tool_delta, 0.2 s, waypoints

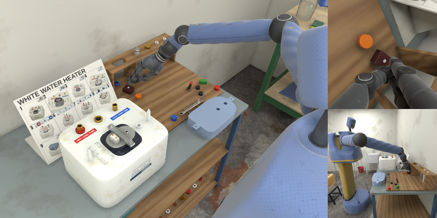R -77 1032 1253, -61 79 -6, -78 -62 -8, 0, tips 0 19 174, 15 26 191, -15 25 191. Base. Camera 1113, 5 70 71, 100 -7 0

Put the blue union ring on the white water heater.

R501498509500501501500t500525478i500496499m500492499 B500500500
